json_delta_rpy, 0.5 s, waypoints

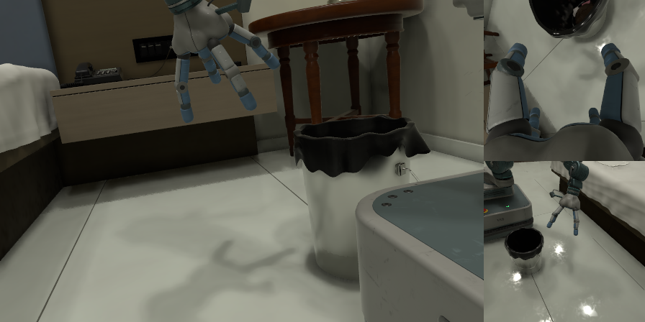R 271 -616 349, -37 -27 -89, 92 3 -39, 160, tips 0 -94 157, 93 0 157, 0 93 158, -93 0 158. Camera 399 126 384, -17 -96 -23, -97 20 -12

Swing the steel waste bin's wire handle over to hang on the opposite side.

{"done": true}
